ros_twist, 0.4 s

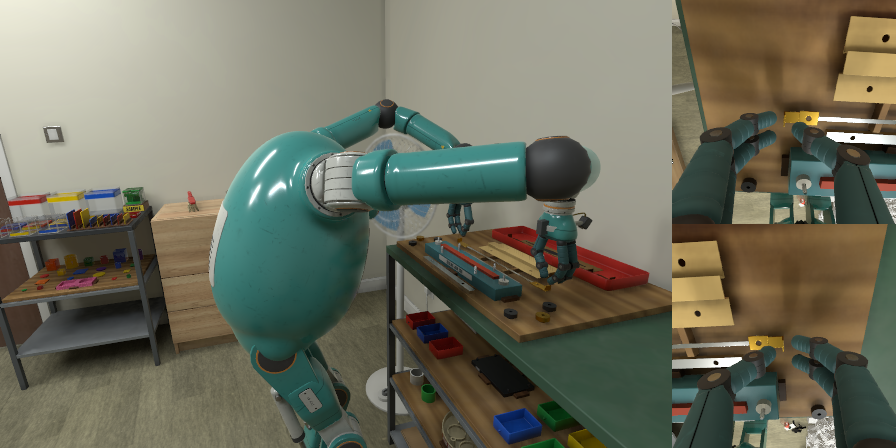R 510 -266 911, 0 0 -100, -1 -100 0, 16, tips 0 -17 146, 12 16 147, -12 16 146. L 514 102 912, 0 0 -100, -1 -100 0, 16, tips 0 17 146, 12 -16 147, -12 -16 147. Base. Camera -149 -908 1280, 24 93 -28, 96 -26 -4

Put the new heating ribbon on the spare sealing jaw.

right_twist: {linear: {x: -0.001, y: 0.001, z: -0.039}, angular: {x: -0.01, y: 0.00, z: 0.00}}
right_gripper: {position: 0.016}
right_thumb: {thumb_x: 0.000, thumb_y: 0.000, thumb_z: 0.000}
right_index: {index_x: 0.000, index_y: 0.000, index_z: 0.000}
right_middle: {middle_x: 0.000, middle_y: 0.000, middle_z: 0.000}
left_twist: {linear: {x: 0.001, y: -0.001, z: -0.040}, angular: {x: 0.00, y: 0.00, z: 0.00}}
left_gripper: {position: 0.016}
left_thumb: {thumb_x: 0.000, thumb_y: 0.000, thumb_z: 0.000}
left_index: {index_x: 0.000, index_y: 0.000, index_z: 0.000}
left_middle: {middle_x: 0.000, middle_y: 0.000, middle_z: 0.000}
cmd_vel: {linear: {x: 0.000, y: 0.000}, angular: {z: 0.000}}
